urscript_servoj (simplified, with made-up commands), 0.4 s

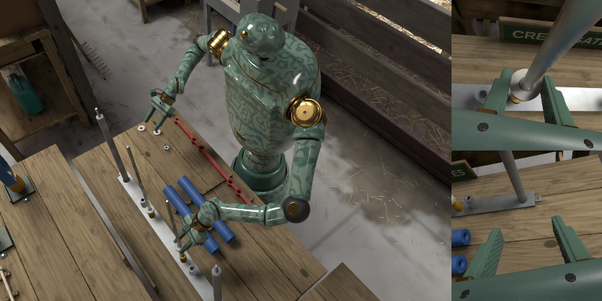R joints -22 54 -1 135 28 -55 -124, 409 -324 228, 78 9 -62, 11 -99 -1, 60. L joints 61 41 -81 90 37 -55 -103, 611 207 167, 69 -10 -72, -16 -99 -1, 36. Torso joints 330. Base. Camera 779 697 1443, -36 -46 -81, -79 61 1
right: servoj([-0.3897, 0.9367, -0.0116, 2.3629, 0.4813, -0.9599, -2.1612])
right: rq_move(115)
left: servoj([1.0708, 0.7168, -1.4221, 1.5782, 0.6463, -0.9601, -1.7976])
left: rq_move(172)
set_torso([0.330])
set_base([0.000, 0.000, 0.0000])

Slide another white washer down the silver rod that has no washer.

right: servoj([-0.3893, 0.9368, -0.0119, 2.3615, 0.4811, -0.9581, -2.1619])
left: servoj([0.9559, 0.5918, -1.4409, 1.3061, 0.4323, -0.7418, -1.7860])
left: rq_move(255)
